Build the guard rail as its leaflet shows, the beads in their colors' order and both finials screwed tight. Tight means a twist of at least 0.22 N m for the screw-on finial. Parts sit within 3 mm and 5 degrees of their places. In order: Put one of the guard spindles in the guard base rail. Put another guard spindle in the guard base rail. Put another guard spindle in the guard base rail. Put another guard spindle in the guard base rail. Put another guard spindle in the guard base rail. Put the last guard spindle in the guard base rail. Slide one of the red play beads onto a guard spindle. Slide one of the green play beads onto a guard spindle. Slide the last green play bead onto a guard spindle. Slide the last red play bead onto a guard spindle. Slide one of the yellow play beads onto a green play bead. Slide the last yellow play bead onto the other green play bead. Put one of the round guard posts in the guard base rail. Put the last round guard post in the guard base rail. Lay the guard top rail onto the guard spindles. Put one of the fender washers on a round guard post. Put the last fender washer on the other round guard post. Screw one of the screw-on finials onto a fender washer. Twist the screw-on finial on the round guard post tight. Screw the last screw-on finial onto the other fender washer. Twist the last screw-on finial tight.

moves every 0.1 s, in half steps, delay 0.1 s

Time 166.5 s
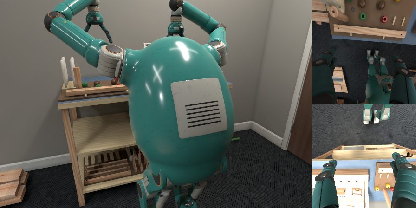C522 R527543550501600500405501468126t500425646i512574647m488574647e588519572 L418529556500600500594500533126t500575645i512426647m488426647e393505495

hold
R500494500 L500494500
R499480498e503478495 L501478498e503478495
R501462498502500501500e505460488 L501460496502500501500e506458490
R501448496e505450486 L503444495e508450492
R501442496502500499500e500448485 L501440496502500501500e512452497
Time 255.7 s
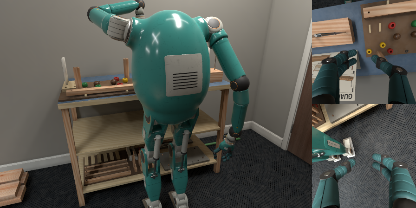C522 R599708533478595524598521507039t500471645i512528647m488528647e605579511 L468538626502600501401502483035t500526645i512475647m488475646e407496584

L373508488498474501500
L373508488499474502500
L375508487499474502500e440500427
L375508487501474502500e447498425
L375508487501476502500e457500431
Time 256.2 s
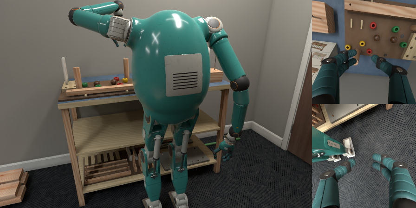C522 R599708533478595524598521507039t500471645i512528647m488528647e605579511 L434541623502600500409502460035t500526645i512475647m488475646e389497564

L375506487501476502500e464502433
L375510489498478501500e470502440
L375508489500482500500
L375510489501484502500
L373506488501484502500
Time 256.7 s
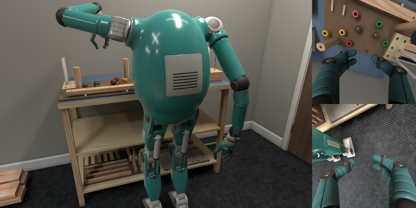C522 R599708533478595524598521507039t500471645i512528647m488528647e605579511 L400543620502600501418502443035t500526645i512475647m488475646e381498548

L375508487499484502500
L375510487501482502500
L375512489501480502500
L375514489501478502500e501502502
L379514488501474502500e504502514
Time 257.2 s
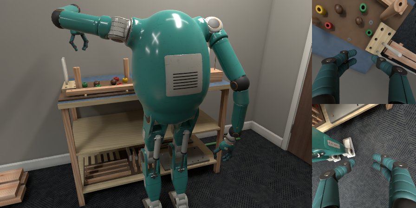C522 R599708533478595524598521507039t500471645i512528647m488528647e605579512 L365546616501600501429501429035t500526645i512475647m488475646e379500544

L383514489501470502500e507506525
L403520492499466502500
L433520495499466502500
L462516497501472504500
L486518502501486504500
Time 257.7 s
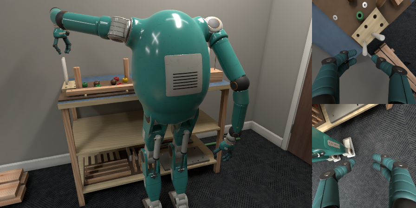C522 R599708533478595524598521507039t500471645i512528647m488528647e605579512 L342551614500600501453501411035t500526645i512475647m488475646e381502550

L498514501
L501508502
L500504500500500500500
hold
hold
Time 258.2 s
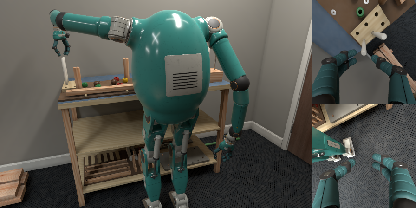C522 R599708533478595524598521507039t500471645i512528647m488528647e605579512 L342552614499600501454500411035t500526645i512475647m488475646e381503550

hold
L502514499500498500500
L503530497498498499500
L501550498
L500564500500500500500
L502568499
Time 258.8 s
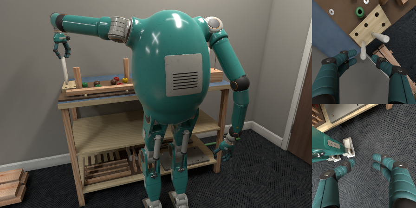C522 R599708533478595524598521507039t500471645i512528647m488528647e605579512 L343562614500600500455500411035t500526645i512475647m488475646e380507549

L502558499
L500540500
L500524500
L500510500
hold
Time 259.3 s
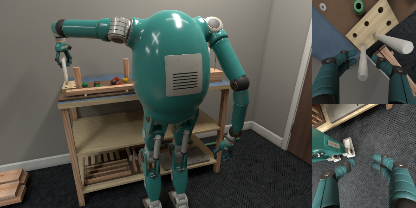C522 R599708533478595524598521507039t500471645i512528647m488528647e605579512 L343572614500600500455500411035t500526645i512475647m488475646e380512549

hold
Lt500496500i500505500m500504500
Lt500495500
Li500505500m500504500
Lt500495500i500505500m500504500
Lt500495500i500505500m500504500
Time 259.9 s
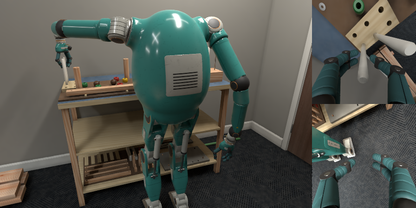C522 R599708533478595524598521507039t500471645i512528647m488528647e605579512 L343572614500600500455500411023t500520645i512481647m488479646e380512549

Lt500495500i500505500m500504500
Lt500495500i500505500m500504500
Lt500495500i500505500m500504500
Lt500495500i500505500m500504500
Lt500495500i500506500m500504500
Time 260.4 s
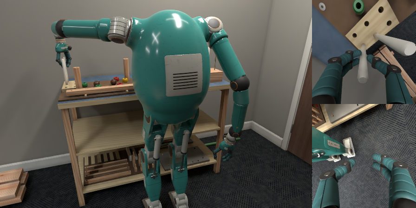C522 R599708533478595524598521507039t500471645i512528647m488528647e605579512 L343572614500600500455500411011t500514645i512487647m488485646e380512549

Lt500495500i500506500m500504500
Lt500501500i500503500m500500501
Lt500496498i500503498m500503499
Lt500492496i500505497m500506497
hold
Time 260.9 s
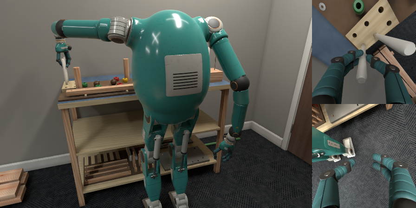C522 R599708533478595524598521507039t500471645i512528647m488528647e605579512 L343572614500600500455500411006t500512645i512491646m488486647e380512549

Lm500506498
hold
hold
L500484500m500507498
L500468500
L504452499500506500500t500493497m500507497
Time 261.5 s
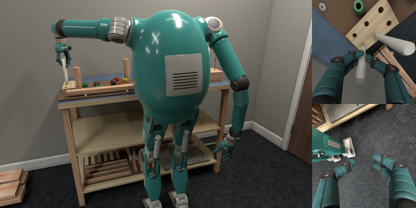C522 R599708533478595524598521507039t500471645i512528647m488528647e605579512 L343569614500600500455500411005t500511645i512492646m488486647e380510549

L514446498500516500500t500492497i500504498e500468492
L545444497500526500500
L579448492500532500500m500508497
L605458489500532500500i500504499
L621462489499528498500t500491497i500504499m500510497
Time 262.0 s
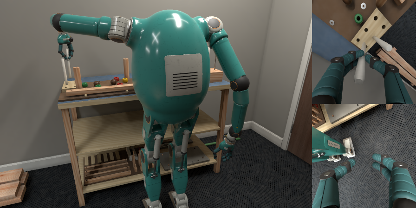C522 R599708533478595524598521507039t500471645i512528647m488528647e605579511 L358555612499600500435500424004t500510645i512492646m488486646e378502540

L629470489499524498500t500491496m500510496
L631474489499522498500i500505498
L631478487499518498500m500511496e501484496
L629480489499516498500e503484505
L631482489499516498500
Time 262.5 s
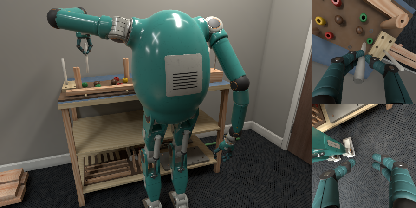C522 R599708533478595524598521507039t500471645i512528647m488528647e605579511 L390549609499600500423499437003t500510645i512493646m488486646e378498536

L631480489499516498500
L634486490499516498500
L632486491499518498500
L631484489499520498500i500503499e520492563
L629484489499522498500
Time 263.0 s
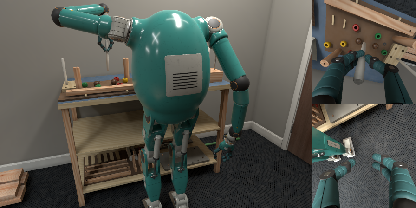C522 R599708533478595524598521507039t500471645i512528647m488528647e605579512 L429544605499600501412500452003t500510645i512493646m488486646e382497549

L631486489499522498500
L631486489499522498500
L631486489499524498500
L631486489499524498500
L631486489499520498500e587476589
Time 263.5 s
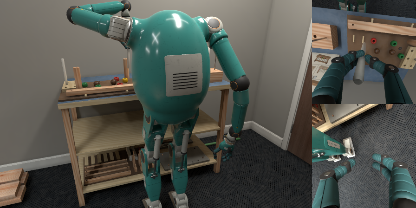C522 R599708533478595524598521507039t500471645i512528647m488528647e605579512 L461541602500600500405500470003t500510645i512493646m488486647e397494573

L631486489500518500500
L632486491500518500500
L632488493499518498500
L631488495499518498500i500502499m500512495
L631488497499520498500
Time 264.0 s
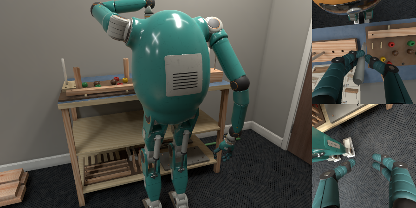C522 R599708533478595524598521507039t500471645i512528647m488528647e605579512 L500537599499600500401499488003t500510645i512494646m488486647e427488593

L631490501501522498500
L630494508501524498500
L629500518501530498500e625494511
L618506531499536498500e616500503
L585516550501540498500
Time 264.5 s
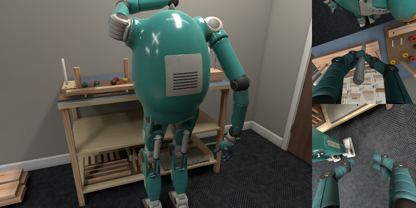C522 R599708533478595524598521507039t500471645i512528647m488528647e605579512 L535536603499600500401500514003t500510645i512494645m488486646e461486598

L545528571501540498500
L505538590501532498500
L477548601502524499500
L470554590502520499500i500501500m500513495
L476552568502520499500
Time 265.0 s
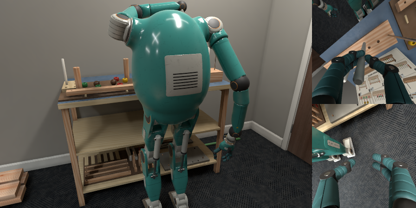C522 R599708533478595524598521507039t500471645i512528647m488528647e605579512 L537547625500600500409500541003t500510645i512494645m488486646e468496600

L487540536502514499500
L493528512502506499500
L499516502
hold
L500500500
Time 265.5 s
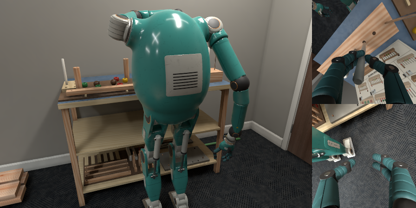C522 R599708533478595524598521507039t500471645i512528647m488528647e605579512 L536553630500600501412500547003t500509645i512494646m488486646e467500601

hold
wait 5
L499502498
L499506496
L498510494
L496510493i500500501m500513494
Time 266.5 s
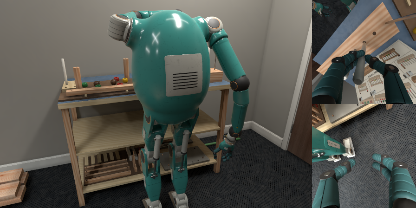C522 R599708533478595524598521507039t500471645i512528647m488528647e605579512 L535555629500600501412500547003t500509645i512494646m488486646e466501601

L496508493
L499508496
L499510498
L500512500e498500501
L498512501499500498500e496500501
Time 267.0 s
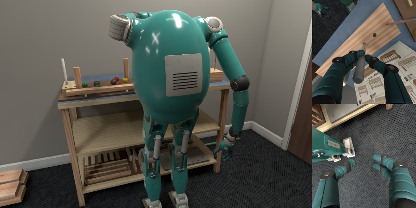C522 R599708533478595524598521507039t500471645i512528647m488528647e605579512 L535558628500600501412500547003t500510645i512494646m488486646e465502601

L498510501499500496500
L496510501497500497500
L495510503497500497500
L495510503499500496500
L497510503499500496500
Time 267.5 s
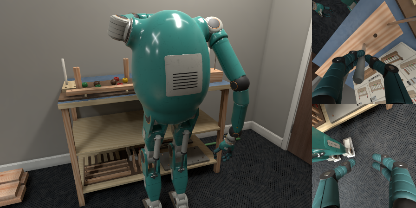C522 R599708533478595524598521507039t500471645i512528647m488528647e605579512 L534560629504600499412504547003t500510645i512494646m488486646e463504602

L496510501
L496512501499500498500
L498512501
L498510501
L500508500
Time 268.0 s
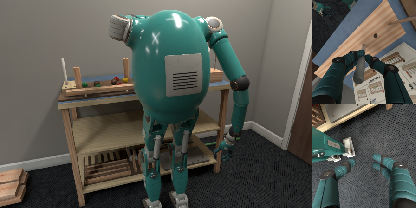C522 R599708533478595524598521507039t500471645i512528647m488528647e605579512 L533563629505600499412505547003t500509645i512494646m488486646e461506602

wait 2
L500504500t500493497m500510496
Lt500497499m500504499
Lt500501500m500499500
L500502500t500502500i500498500m500498500
Lt500503500i500496500m500497500
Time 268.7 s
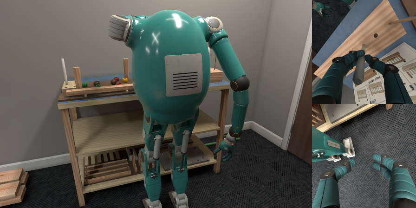C522 R599708533478595524598521507039t500471645i512528647m488528647e605579512 L533563629505600499412505547004t500510645i512494647m488484646e461506602

Lt500504500i500495500m500497500
Lt500511500i500483500m500490500
hold
Lt500508500i500489500m500495500
Lm500501500
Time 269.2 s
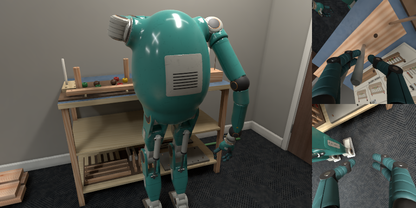C522 R599708533478595524598521507039t500471645i512528647m488528647e605579512 L533564629505600499412505547027t500521645i512479646m488475646e461506602

Lt500502501
hold
hold
L500486500
L500470500
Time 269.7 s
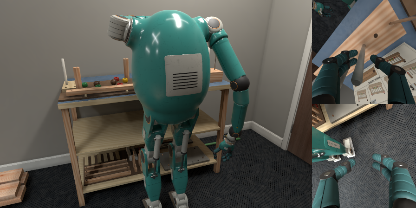C522 R599708533478595524598521507039t500471645i512528647m488528647e605579512 L533563629505600499412505547029t500524646i512477646m488477646e461506602

L500442500
L500416500t500503500i500498500m500498500
L494404500500490500500
L483404496498474501500i500498500e489440490
L449418493498462501500
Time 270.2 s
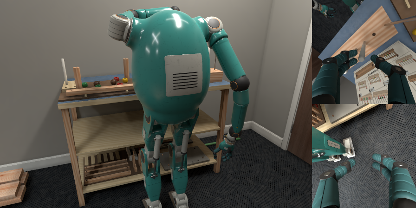C522 R599708533478595524598521507039t500471645i512528647m488528647e605579512 L532544629505600499409505542033t500526646i512476646m488476646e461494600

L412436486499456502500
L385460480499456502500
L375478479498462501500
L371490480498470501500e378496468
L370498478499474502500
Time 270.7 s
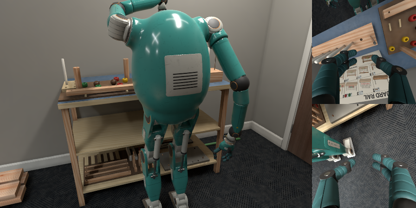C522 R599708533478595524598521507039t500471645i512528647m488528647e605579511 L502531624505600500400505503034t500527646i512475646m488475646e432489595

L372504477499476502500
L371508480499476502500
L371510480498478501500
L370512478498480501500e404510426
L372514477499480502500e413506419
